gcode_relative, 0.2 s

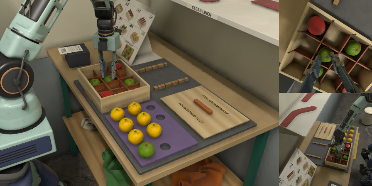R 435 288 80, 0 0 -100, 69 -72 0, 32. Base. Camera 3 -767 700, 41 74 -54, 87 -49 0

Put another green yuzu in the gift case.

G4 P0
